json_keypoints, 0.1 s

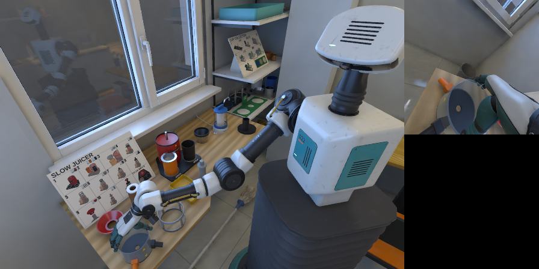R 661 -80 78, 1 0 -100, 92 39 1, 96, tips 15 -27 115, 21 117 119, 4 116 121, -12 113 119, -28 109 99. Base. Camera 423 413 884, -11 -81 -57, -98 17 -5
{"arm": {"points": [660.4, -79.7, 198.3, 608.0, -102.3, 77.8, 714.9, -57.1, 78.7], "thumb": [15.1, -27.5, 114.9], "index": [21.3, 116.7, 118.6], "middle": [4.1, 115.8, 120.7], "ring": [-12.4, 112.6, 118.6], "little": [-28.1, 108.9, 98.7]}, "base": [0.0, 0.0, 0.000]}

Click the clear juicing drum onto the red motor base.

{"arm": {"points": [660.3, -79.9, 196.4, 607.3, -102.6, 76.3, 714.1, -57.3, 76.6], "thumb": [15.1, -24.0, 115.8], "index": [21.3, 111.3, 119.9], "middle": [4.1, 116.6, 118.3], "ring": [-12.4, 112.6, 118.0], "little": [-28.4, 109.4, 98.5]}, "base": [0.0, 0.0, 0.001]}
